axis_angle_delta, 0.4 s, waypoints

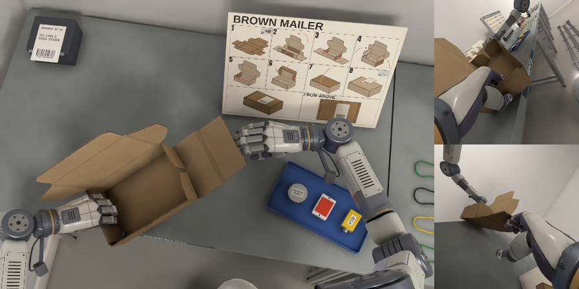R 472 -163 111, 17 77 -62, 14 60 78, 57, tips 15 11 125, 21 82 126, 4 83 125, -13 83 122, -28 85 109. L 432 212 31, 3 -42 -91, 0 91 -42, 3, tips 18 -40 122, 22 -59 126, 4 -57 124, -12 -55 122, -27 -55 109. Camera 129 4 1245, 32 -9 -94, -29 -96 -1

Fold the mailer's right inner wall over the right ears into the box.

right position: 0.3 2.1 -1.5; rotation: 0.05 0.07 1.00 4.1; gripper: 5.7; thumb: -0.1 0.0 0.0; index: 0.0 0.0 0.0; middle: -0.1 0.0 0.0; ring: 0.0 0.0 0.0
left position: 0.0 -0.4 -0.8; rotation: 0.98 0.20 0.00 17.5; gripper: 0.0; thumb: 0.2 -2.8 -1.4; index: -0.2 2.0 -0.8; middle: 0.0 0.7 -0.3; ring: 0.1 0.5 -0.2; little: 0.0 0.1 0.0
